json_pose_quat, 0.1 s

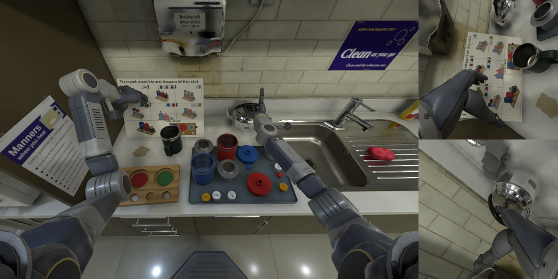R 763 -230 219, 84 1 54, 54 1 -84, 96, tips 15 -16 121, 25 135 106, 5 136 116, -16 131 110, -36 120 90. L 643 320 229, 32 29 -90, -68 74 0, 96, tips 15 12 123, 21 -106 124, 4 -106 125, -13 -107 122, -28 -104 102. Base. Head 0 49. Camera 113 0 650, 66 0 -75, 0 -100 0
{"right": {"position": [0.763, -0.230, 0.219], "rotation": [0.626, -0.340, 0.337, -0.616], "gripper": 0.096, "thumb": [0.015, -0.016, 0.121], "index": [0.025, 0.135, 0.106], "middle": [0.005, 0.136, 0.116], "ring": [-0.016, 0.131, 0.110], "little": [-0.036, 0.120, 0.090]}, "left": {"position": [0.643, 0.320, 0.229], "rotation": [0.204, -0.354, 0.909, 0.078], "gripper": 0.096, "thumb": [0.015, 0.012, 0.123], "index": [0.021, -0.106, 0.124], "middle": [0.004, -0.106, 0.125], "ring": [-0.013, -0.107, 0.122], "little": [-0.028, -0.104, 0.102]}, "base": [0.000, 0.000, 0.000], "head": [0.000, 0.851]}

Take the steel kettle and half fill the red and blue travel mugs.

{"right": {"position": [0.780, -0.230, 0.219], "rotation": [0.633, -0.327, 0.324, -0.623]}, "left": {"position": [0.643, 0.319, 0.229]}}
